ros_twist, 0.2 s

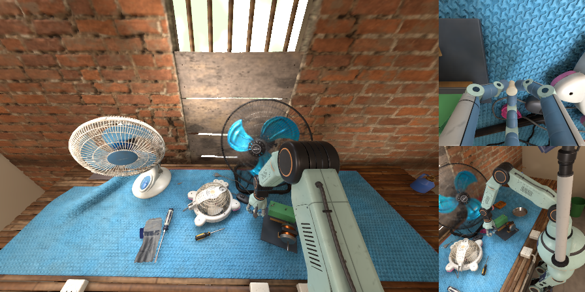R 495 16 777, 0 0 -100, 77 64 0, 13, tips 0 -15 146, 12 8 146, -13 8 146. Base. Camera 57 211 1569, 80 1 -60, 1 -100 0

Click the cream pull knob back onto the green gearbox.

twist: {linear: {x: 0.000, y: -0.005, z: 0.206}, angular: {x: 0.00, y: 0.00, z: 0.00}}
gripper: {position: 0.000}
thumb: {thumb_x: 0.000, thumb_y: 0.000, thumb_z: 0.000}
index: {index_x: -0.002, index_y: -0.006, index_z: -0.002}
middle: {middle_x: 0.005, middle_y: -0.003, middle_z: -0.005}
cmd_vel: {linear: {x: 0.000, y: 0.000}, angular: {z: 0.00}}
